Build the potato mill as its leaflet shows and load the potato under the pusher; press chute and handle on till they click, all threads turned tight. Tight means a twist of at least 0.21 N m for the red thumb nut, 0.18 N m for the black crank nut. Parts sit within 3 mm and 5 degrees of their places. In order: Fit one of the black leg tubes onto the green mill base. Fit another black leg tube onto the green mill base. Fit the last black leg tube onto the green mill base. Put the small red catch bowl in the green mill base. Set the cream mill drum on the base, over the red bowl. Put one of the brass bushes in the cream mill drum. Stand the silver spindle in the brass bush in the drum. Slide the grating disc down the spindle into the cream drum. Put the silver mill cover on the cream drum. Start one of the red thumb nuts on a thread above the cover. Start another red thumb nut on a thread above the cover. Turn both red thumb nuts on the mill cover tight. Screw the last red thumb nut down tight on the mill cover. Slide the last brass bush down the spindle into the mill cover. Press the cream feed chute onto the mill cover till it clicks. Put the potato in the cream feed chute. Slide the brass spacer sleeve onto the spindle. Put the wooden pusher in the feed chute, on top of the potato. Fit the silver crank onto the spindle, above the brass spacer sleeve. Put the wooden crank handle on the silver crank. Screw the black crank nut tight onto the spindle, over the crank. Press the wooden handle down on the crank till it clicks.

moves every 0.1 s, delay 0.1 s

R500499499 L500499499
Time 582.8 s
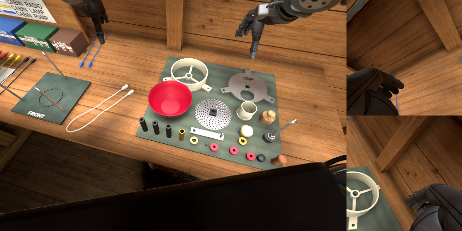C560 R550570343500600500485500599081t513490603i518589604m503590605r489590602l476588586e604504268 L451563349500600500515500401080t513510603i518411604m503410605r489410602l476412586e398515274

B500502499
B500507497
B500515494
R497499498 B499522490
L495500498 B499529487
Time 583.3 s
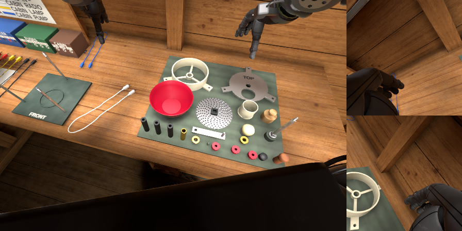C560 R550571343500600500485500599081t513490603i518589604m503590605r489590602l476588586e604504268 L450563349500600500515500401080t513510603i518411604m503410605r489410602l476412586e398515274

B499536485
B499542482
B499548479
B500553477
B500558475
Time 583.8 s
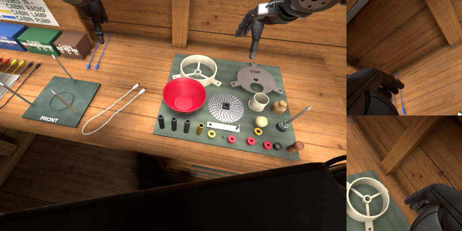C560 R550570343500600500485500599081t513490603i518589604m503590605r489590602l476588586e606504270 L450563349500600500515500401080t513510603i518411604m503410605r489410602l476412586e400515274

B499562474
B499565472
B499567471
B500569470
B500570470
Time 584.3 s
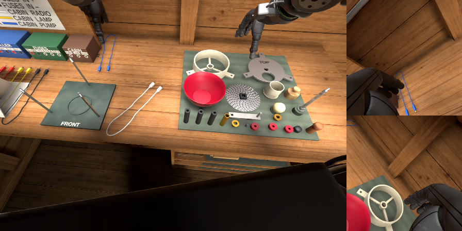C560 R550570343500600500485500599081t513490603i518589604m503590605r489590602l476588586e607504270 L451563350500600500515500401080t513510603i518411604m503410605r489410602l476412586e401515274

B499571469
L499500499 B499570470
B500568470
B500566471
B499564473
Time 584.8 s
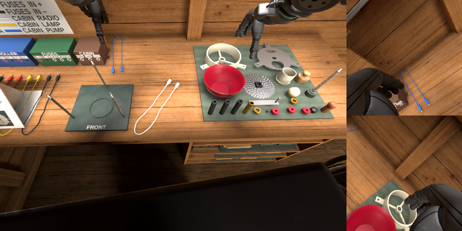C560 R550570344500600500486500599081t513490603i518589604m503590605r489590602l476588586e605504268 L451563350500600500515500401080t513510603i518411604m503410605r489410602l476412586e398515274

B499560474
B499555476
B499550478
B500545481
B500539483
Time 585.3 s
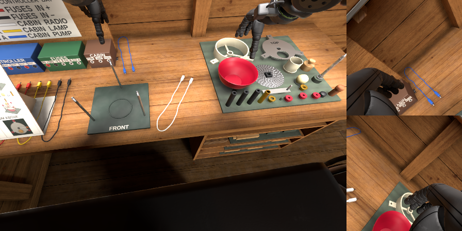C560 R550570344500600500486500599081t513490603i518589604m503590605r489590602l476588586e607504270 L451563350500600500515500401080t513510603i518411604m503410605r489410602l476412586e401515274

B499533486
B499526489
B500519492
B500511495
hold
